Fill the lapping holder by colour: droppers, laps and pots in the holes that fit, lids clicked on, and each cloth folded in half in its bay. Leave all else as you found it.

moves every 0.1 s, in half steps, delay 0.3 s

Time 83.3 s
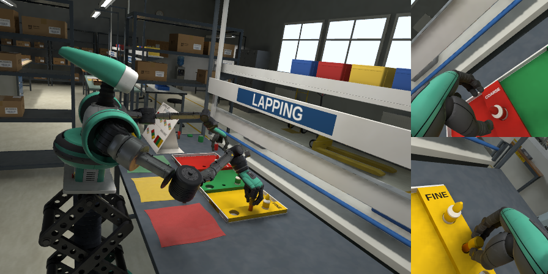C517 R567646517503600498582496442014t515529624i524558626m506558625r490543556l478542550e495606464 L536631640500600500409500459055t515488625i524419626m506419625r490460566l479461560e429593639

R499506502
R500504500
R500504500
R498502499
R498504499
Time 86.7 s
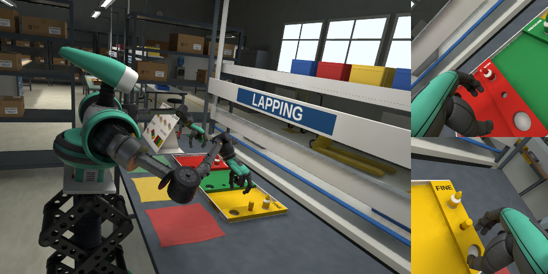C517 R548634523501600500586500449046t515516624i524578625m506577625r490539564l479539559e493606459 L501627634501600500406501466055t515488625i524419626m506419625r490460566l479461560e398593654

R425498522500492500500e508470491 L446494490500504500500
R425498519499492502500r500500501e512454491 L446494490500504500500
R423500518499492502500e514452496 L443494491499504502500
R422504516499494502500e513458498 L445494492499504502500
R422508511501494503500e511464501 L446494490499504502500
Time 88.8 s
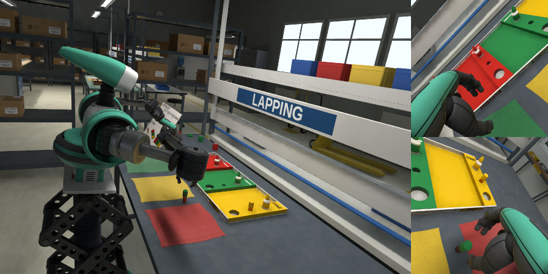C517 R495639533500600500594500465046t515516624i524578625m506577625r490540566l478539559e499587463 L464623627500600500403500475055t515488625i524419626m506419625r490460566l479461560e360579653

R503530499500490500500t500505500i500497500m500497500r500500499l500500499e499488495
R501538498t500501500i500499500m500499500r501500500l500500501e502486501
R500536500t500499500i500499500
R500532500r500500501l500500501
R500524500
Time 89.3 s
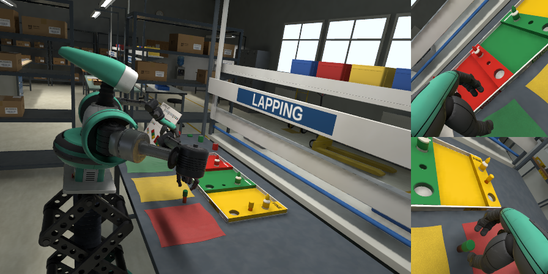C517 R495644533500600500596500473037t515522624i524574625m506574625r490540565l479539559e499584461 L464623627500600500403500475055t515488625i524419626m506419625r490460566l479461560e360579653

R500518500
hold
hold
hold
Rt500505500i500495500m500495500
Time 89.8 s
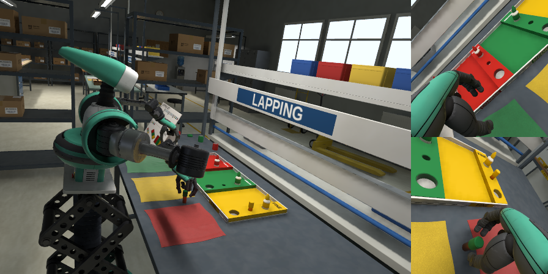C517 R495651533500600500596500473039t515520624i524574625m506574625r490540566l479539560e499586462 L464623627500600500403500475055t515488625i524419626m506419625r490460566l479461560e360580653

hold
Ri500495500m500495500
Rt500504500i500495500m500495500
Ri500495500m500495500
Rt500503500i500495500m500495500
Rt500504500i500495500m500495500
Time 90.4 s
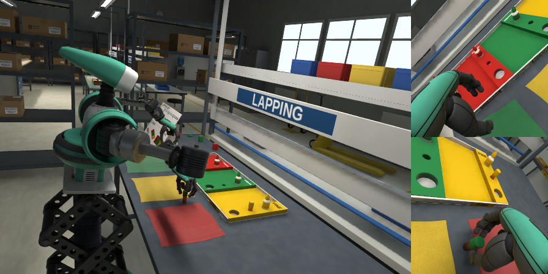C517 R495651533500600500596500473030t515524624i524569625m506569625r490540566l479539560e499586462 L464623627500600500403500475055t515488625i524419626m506419625r490460566l479461560e360580653

Rt500504500i500495500m500495500
Rt500504500i500495500m500495500
Rt500499500i500495500m500497500
Rt500503499i499499499m500499499
Rt501508498i499498499m500498498r500500498l500500498
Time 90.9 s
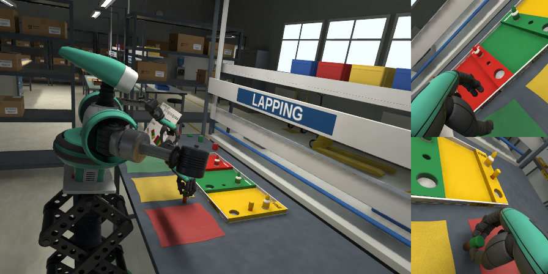C517 R495651533500600500596500473018t515529624i524562625m506562625r490540566l479539560e499586462 L464623627500600500403500475055t515488625i524419626m506419625r490460566l479461560e360580653

Rt501513497i499497499m500496498r500500497l501500497
Rt501513497i499495499
Ri499494498m499494498r500500497l501501497
Rr500500497
Rl500500498
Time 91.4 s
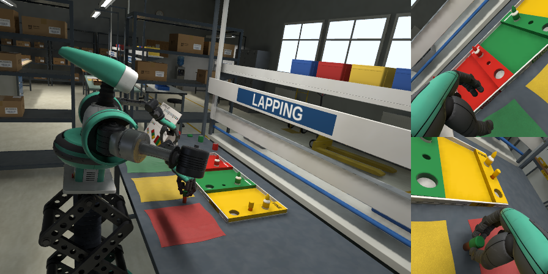C517 R495651533500600500596500473016t515530624i524560625m506560625r490540565l479539558e499586462 L464623627500600500403500475055t515488625i524419626m506419625r490460566l479461560e360580653

Ri499494498r500500497l500500498
hold
Rr500501497l500501498
hold
Rr500501498l500501498
R502490501
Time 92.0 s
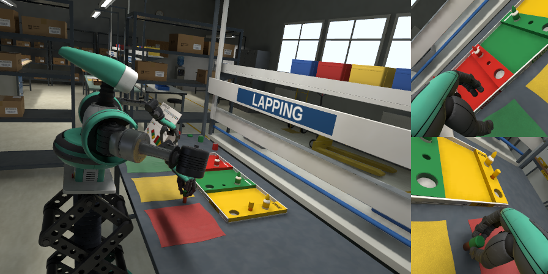C517 R495651533500600500596500473014t515530624i524560625m506560625r490540559l479540554e499586462 L464623627500600500403500475055t515488625i524419626m506419625r490460566l479461560e360580653

R504478500
R508464502t500511497r499501499l500501499
R510454506 L500498500
R521452516
R532458529r500502499e505474515
R542470543
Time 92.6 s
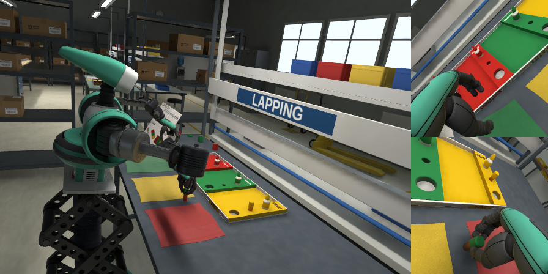C517 R496646534500600500596500473014t515530624i524560625m506560625r490541557l478542551e499583462 L464623627500600500403500475055t515488625i524419626m506419625r490460566l479461560e360580653

R549480551
R552486555
R553486556
R553488556e507490541
R554490554e505490544
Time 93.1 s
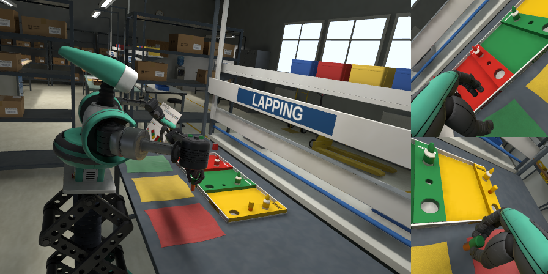C517 R506638543500600500596500473014t515530624i524560625m506560625r490543556l478542551e501580469 L464623627500600500403500475055t515488625i524419626m506419625r490460566l479461560e360579653

R554492554501502498500e504494546
R557494553501504498500e502500549
R557498553503506499500e500502553
R558498551503506499500e498502552
R558498551501506498500e496502555
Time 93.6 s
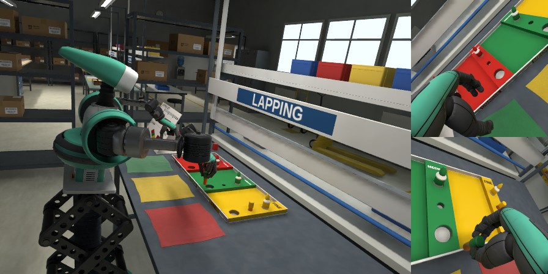C517 R520636557500600499596500472014t515530624i524560625m506560625r490543556l478542551e502578481 L464623627500600500403500475055t515488625i524419626m506419625r490460566l479461560e360580653

R556498551501506498500e494502559
R549498547
R541500537501504498500
R531500527
R521498519501502498500
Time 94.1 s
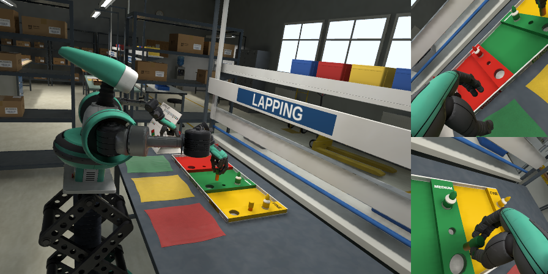C517 R535636570499600500594500467014t515530624i524560625m506560625r490543556l478542551e501579495 L464623627500600500403500475055t515488625i524419626m506419625r490460566l479461560e360580653

R513498510
hold
hold
R498498499
hold
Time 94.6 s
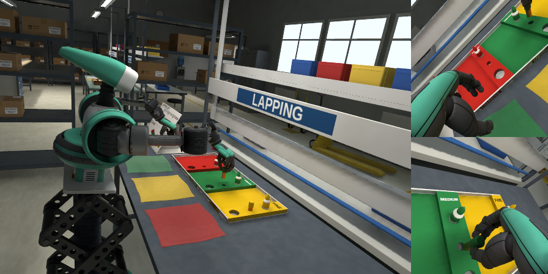C517 R541636575500600500594500466014t515530624i524560625m506560625r490543556l478542551e499580501 L464623627500600500403500475055t515488625i524419626m506419625r490460566l479461560e360580653

R500500500
R501506498
R504510498
R505512496
R504510498
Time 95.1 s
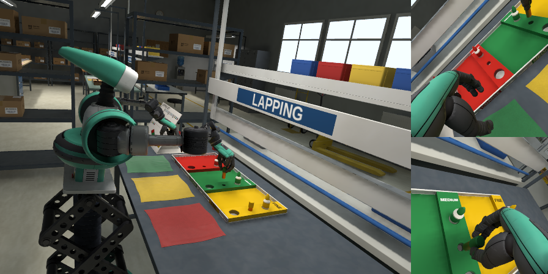C517 R541636575500600500594500466014t515530624i524560625m506560625r490543556l478542551e499580500 L464623627500600500403500475055t515488625i524419626m506419625r490460566l479461560e360580653

R501510498
R501510498
R501510498
R502510497
R501510498
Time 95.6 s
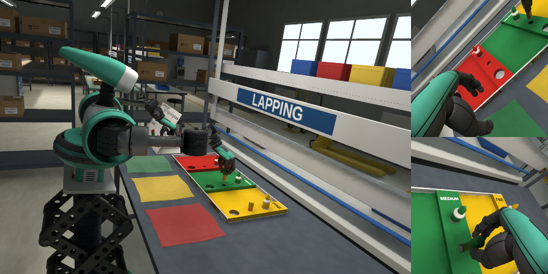C517 R542639575500600500594500466014t515530624i524560625m506560625r490543556l478542551e500581500 L464623627500600500403500475055t515488625i524419626m506419625r490460566l479461560e360580653

R501512498t500511497i499493498m501496499
R500510500
R501510498
R500510500
R500510500
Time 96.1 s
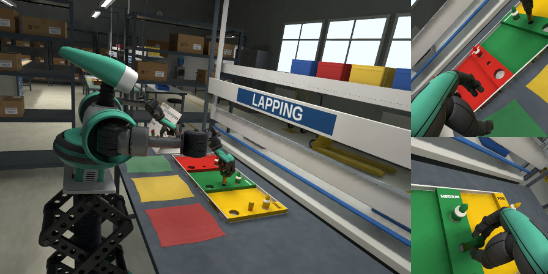C517 R542642574500600500594500466015t514530624i524560625m506560626r490543556l478542551e500583500 L464623627500600500403500475055t515488625i524419626m506419625r490460566l479461560e360580653

R500508500
R501506498t502511497m499494497
R500506500
R500504500
R498504499
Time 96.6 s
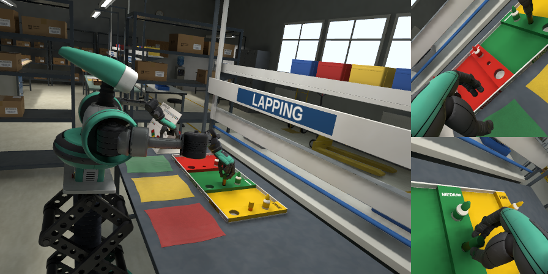C517 R542645574500600500594500466015t514531624i524560625m507560626r490543556l478542551e499584500 L464623627500600500403500475055t515488625i524419626m506419625r490460566l479461560e360580653

R498504499
R500506500
R500506500e500496504
R500506500
R500504500
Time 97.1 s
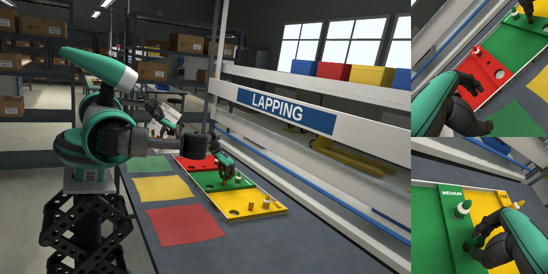C517 R542646574500600500594500466014t515530624i524560625m506560625r490543556l478542551e499585501 L464623627500600500403500475055t515488625i524419626m506419625r490460566l479461560e360580653

R498506499
R498506499
R500504500
R500502500
R500502500
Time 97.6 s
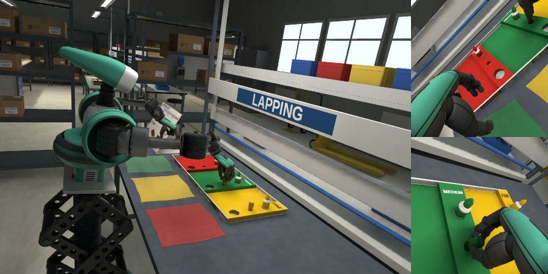C517 R542648574500600500594500466014t515530624i524560625m506560625r490543556l478542551e499585501 L464623627500600500403500475055t515488625i524419626m506419625r490460566l479461560e360579653

R500504500
hold
R498502499
R498504499
hold
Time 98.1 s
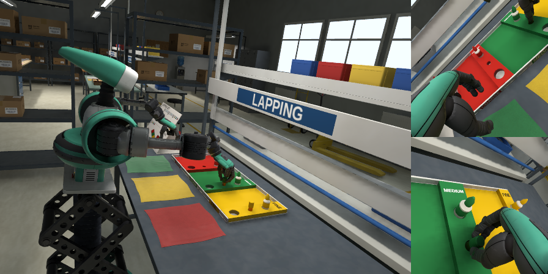C517 R543649574500600500594500466014t515530624i524560625m506560625r490543556l478542551e499585501 L464623627500600500403500475055t515488625i524419626m506419625r490460566l479461560e360579653

R500498500
Rm500496499
R500500500
hold
hold
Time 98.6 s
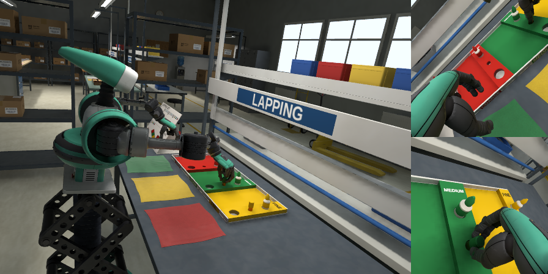C517 R542649574500600500594500466014t515530624i524560625m506560625r490543556l478542551e499585501 L464623627500600500403500475055t515488625i524419626m506419625r490460566l479461560e360579653

hold
Rt502510497
Rt501505499i499497499m500498499
Rt500499500i500501500m500501500
hold
Rt500499500i500502500m500502500
Rt500498500i500502500m500503500
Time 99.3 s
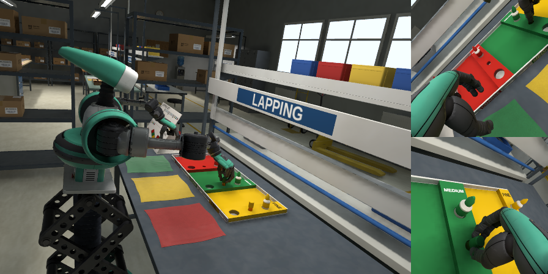C517 R542649574500600500594500466015t515530624i524560625m506560625r490543556l478542551e499585501 L464623627500600500403500475055t515488625i524419626m506419625r490460566l479461560e360579653

Rt500496500i500504500m500504500
Rt500491500i500511500m500511500r500498504l501498503
Rt500487500i500515500m500515500r500499504l500499503
Ri500513500m500513500r500498507l500499504
Rr500500504l500499502
Rr500500504l501498504
Rr500500502
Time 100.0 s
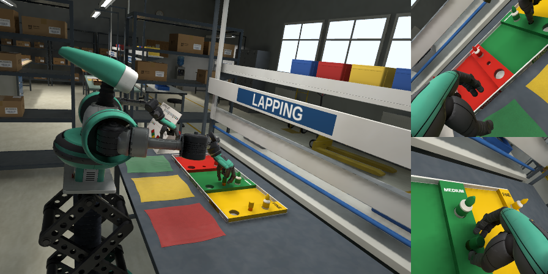C517 R542650574500600500594500466041t514518624i524574626m506575626r490542559l478541554e499585501 L464623627500600500403500475055t515488625i524419626m506419625r490460566l479461560e360579653

Rr500500502l501499504
Rr500500502l500500502
Rr500499501
Rr500499501
R500494500
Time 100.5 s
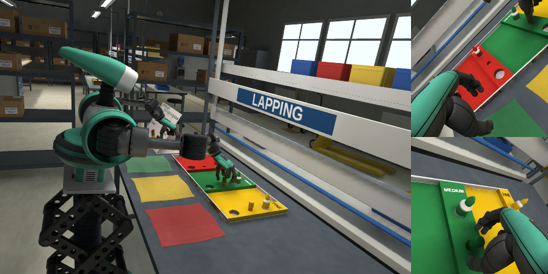C517 R542650574500600500594500466050t514514624i524579626m506579626r490541565l479539559e499585501 L464623627500600500403500475055t515488625i524419626m506419625r490460566l479461560e360579653

R500484500
R500472500
R501462498
R499450497
R499442495
R493448484500494500500
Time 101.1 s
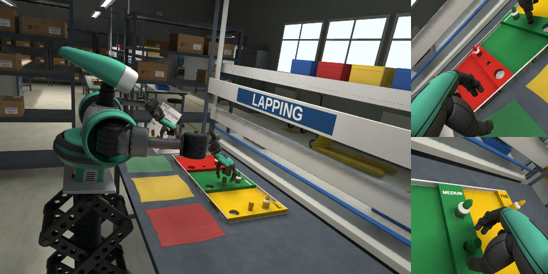C517 R542645574500600500594500466050t514514624i524579626m506579626r490540566l479539559e499584500 L464623627500600500403500475055t515488625i524419626m506419625r490460566l479461560e360579653

R487462470499488502500
R484478452499482502500e511480433
R480486442500478500500
R477492436500474500500
R476490438500474500500
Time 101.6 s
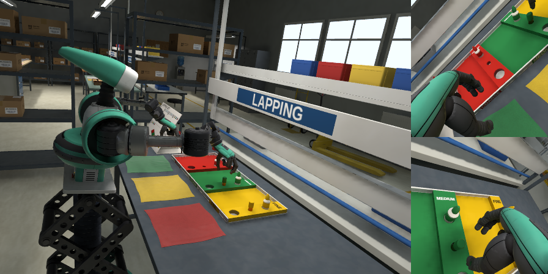C517 R540634569500600500596500472050t514514624i524579626m506579626r490540566l479539559e501578492 L464623627500600500403500475055t515488625i524419626m506419625r490460566l479461560e360580653

R476490438499476502500
R477492439499476502500
R477492439499476502500
R477492439500474500500
R477490436500474500500
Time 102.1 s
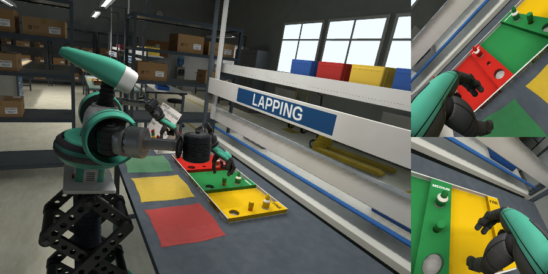C517 R534632553500600500600500494050t514514624i524579626m506579626r490540566l479539559e501577469 L464623627500600500403500475055t515488625i524419626m506419625r490460566l479461560e360580653

R477492436499476502500e468496415
R476492438499476502500e462494416
R476492441499476502500
R479490444500478500500
R481492452500480500500
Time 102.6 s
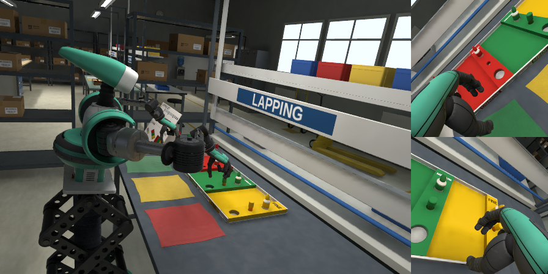C517 R528630537500600500599500516050t514514624i524579626m506579626r490540566l479539559e493576448 L464623627500600500403500475055t515488625i524419626m506419625r490460566l479461560e360580653

R487494463500484500500
R492496474499488502500
R495498485
hold
hold
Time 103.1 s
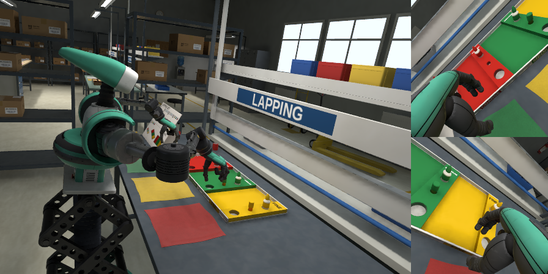C517 R524628526500600500595500532050t514514624i524579626m506579626r490540566l479539559e484577434 L464623627500600500403500475055t515488625i524419626m506419625r490460566l479461560e360580653

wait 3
B498502498
B495506496
B492511493
B489515491
B486519488
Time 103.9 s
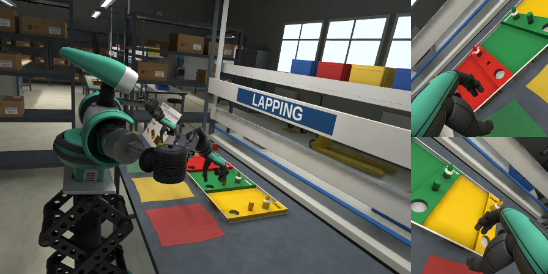C517 R523628525499600500595501532050t514514624i524579626m506579626r490540566l479539559e482577433 L464623627500600500403500475055t515488625i524419626m506419625r490460566l479461560e360580653

R497498501 B484523486
B482526483
B479529481
B476532479
B474536477
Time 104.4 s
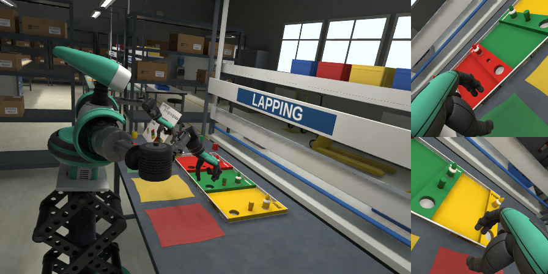C517 R513628526500600500596501528050t514514624i524579626m506579626r490540566l479539559e467577436 L458623630500600500402500479055t515488625i524419626m506419625r490460566l479461560e355580661

B473539475
B471541473
B469543472
B468545472
B468546471
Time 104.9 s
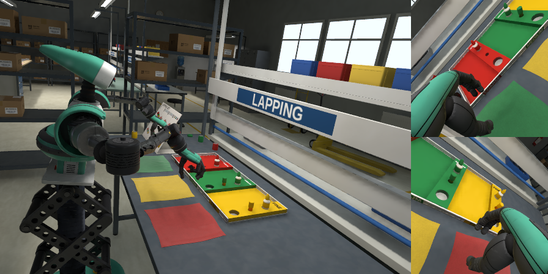C517 R494628528500600500598500521050t514514624i524579626m506579626r490540566l479539559e440577442 L447622636500600500401500487055t515488625i524419626m506419625r490460566l479461560e347580676

B467546470
B467547469
B466548470
B467548470
B467547470
